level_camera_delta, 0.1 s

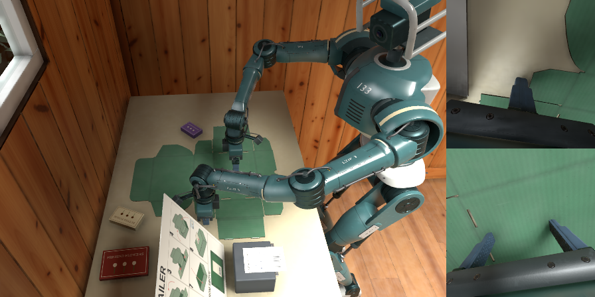R 27 1008 987, 0 100 0, 4 0 -100, 99. L -73 1011 730, 0 100 0, -5 0 100, 0. Base. Camera 1023, -1 69 73, 100 2 0

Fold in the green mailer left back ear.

R499511501502500500501 L499500510501500500500 B500500500
